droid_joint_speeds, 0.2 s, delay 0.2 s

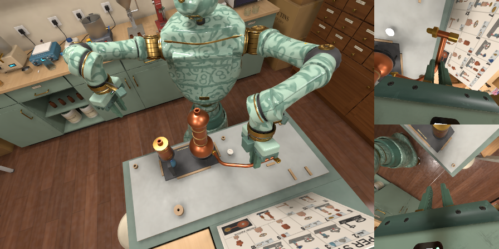R joints 128 52 -94 98 -120 137 -82, 458 -286 345, -1 -1 -100, 98 -21 0, 22. L joints 115 32 -95 82 -124 104 -51, 608 187 269, 30 4 -95, 88 37 30, 11. Torso joints 314. Base. Camera 817 58 804, -54 -16 -83, -9 99 -13

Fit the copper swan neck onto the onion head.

[0.00, 0.00, 0.00, 0.00, 0.00, 0.00, 0.00, 0.80, 0.33, -0.37, 0.00, 0.24, -0.22, 0.18, 0.48, 1.00, 0.000, 0.000, 0.000, 0.00]
